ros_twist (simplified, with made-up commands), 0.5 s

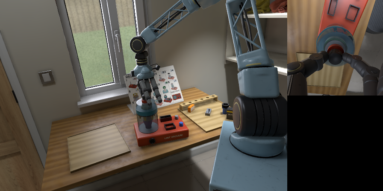R 585 -219 272, 1 1 -100, -77 64 0, 27, tips 0 -26 175, 30 116 164, 0 24 177, -30 121 160. Base. Camera 119 649 699, 44 -80 -40, -89 -44 -10

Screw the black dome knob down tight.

twist: {linear: {x: 0.001, y: 0.000, z: 0.000}, angular: {x: 0.00, y: 0.00, z: -1.76}}
gripper: {position: 0.012}
thumb: {thumb_x: 0.000, thumb_y: 0.006, thumb_z: 0.001}
index: {index_x: 0.000, index_y: -0.016, index_z: 0.013}
middle: {middle_x: 0.000, middle_y: -0.006, middle_z: 0.000}
ring: {ring_x: 0.000, ring_y: -0.023, ring_z: 0.015}
cmd_vel: {linear: {x: 0.000, y: 0.000}, angular: {z: 0.000}}
